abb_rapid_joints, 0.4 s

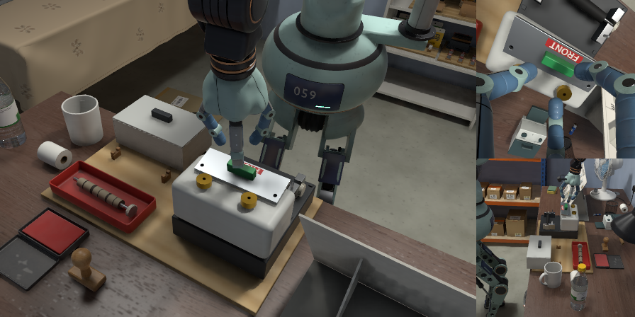R joints 8 31 88 2 62 -88, 493 -66 227, -16 4 -99, 20 98 0, 44, tips 0 -30 146, 26 16 147, -26 15 146. Torso joints 273. Base. Camera 997 74 648, -73 -20 -65, -30 95 5
MoveAbsJ [7.9,31.4,87.8,2.1,62.3,-87.7], vmax, fine, tool0;
g_MoveTo 44.5;
Set_thumb [0.0,-30.3,146.3];
Set_index [26.1,15.6,146.9];
Set_middle [-26.0,15.0,146.4];
Set_torso [273.3];
Set_base [0.0,0.0,0.0];

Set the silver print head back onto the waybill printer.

MoveAbsJ [7.7,33.9,88.3,1.6,60.5,-88.3], vmax, fine, tool0;
g_MoveTo 44.3;
Set_thumb [0.0,-30.5,146.4];
Set_index [26.0,15.5,146.9];
Set_middle [-26.4,14.7,145.8];
Set_base [0.0,0.2,0.0];
